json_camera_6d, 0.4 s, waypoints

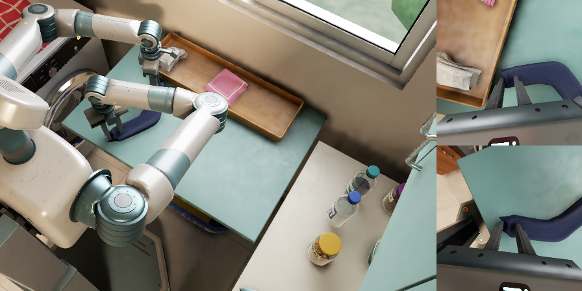R -363 -44 1502, -3 47 88, 86 -45 26, 34. L -234 -228 1601, -5 50 87, -7 86 -50, 26. Base. Camera 2205, 5 -47 -88
{"right": {"position": [-0.363, -0.044, 1.502], "rotation": [-0.516, -0.764, 0.387, 0.856, -0.445, 0.262], "gripper": 0.034}, "left": {"position": [-0.234, -0.228, 1.601], "rotation": [0.996, 0.085, 0.010, -0.069, 0.865, -0.498], "gripper": 0.026}, "base": [0.000, 0.000, 0.000]}

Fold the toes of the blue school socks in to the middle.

{"right": {"position": [-0.365, -0.045, 1.497], "rotation": [-0.516, -0.766, 0.384, 0.856, -0.451, 0.251], "gripper": 0.039}, "left": {"position": [-0.235, -0.234, 1.592], "rotation": [0.996, 0.085, 0.010, -0.069, 0.865, -0.498], "gripper": 0.026}, "base": [0.000, 0.000, 0.000]}
